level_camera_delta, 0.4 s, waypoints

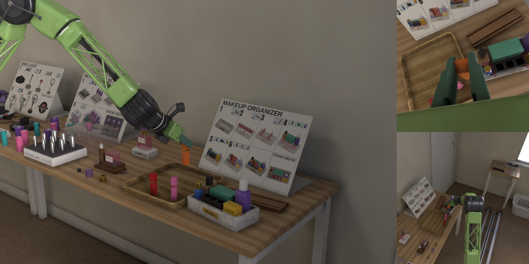R -30 528 1509, 60 64 47, 62 0 -78, 18. Base. Camera 745, 0 31 95, 100 0 0

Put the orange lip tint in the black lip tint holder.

R569530442500493500482 B500500500
